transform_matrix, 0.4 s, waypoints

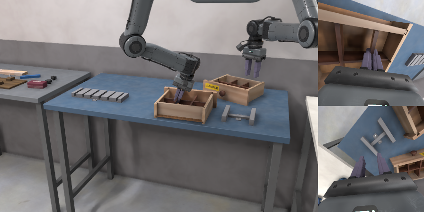R 157 -194 236, 1 0 -100, 79 61 1, 36. L 258 143 76, 13 31 -94, 30 89 33, 7. Base. Camera -1285 262 654, 93 -2 -37, -2 -100 -1
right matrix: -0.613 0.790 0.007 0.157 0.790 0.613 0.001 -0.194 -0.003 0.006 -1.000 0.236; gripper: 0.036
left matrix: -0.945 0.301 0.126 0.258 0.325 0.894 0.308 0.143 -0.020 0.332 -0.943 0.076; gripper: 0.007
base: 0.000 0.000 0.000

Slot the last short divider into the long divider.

right matrix: -0.613 0.790 0.006 0.156 0.790 0.613 0.000 -0.195 -0.004 0.005 -1.000 0.237
left matrix: -0.943 0.331 0.035 0.258 0.333 0.940 0.072 0.142 -0.009 0.080 -0.997 0.068; gripper: 0.000
